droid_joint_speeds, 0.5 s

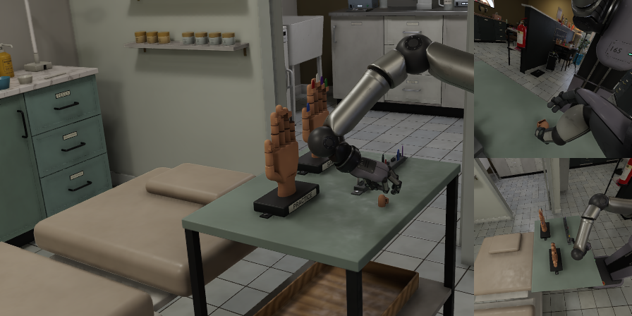R joints 111 9 46 90 -47 -100 -117, 383 -97 908, 3 -55 -84, -99 -11 3, 39, tips 13 14 104, 20 65 106, 5 66 105, -8 34 55. Torso joints 755. Base. Camera -180 1204 1468, 57 -76 -31, -81 -58 -8

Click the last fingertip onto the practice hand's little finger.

[0.07, 0.58, -0.09, 0.03, 0.59, 0.55, 0.73, 0.59, 0.000, 0.001, 0.000, 0.000, -0.005, 0.000, 0.000, -0.002, 0.000, 0.000, 0.000, 0.000, -0.002, 0.000, 0.000, 0.000]
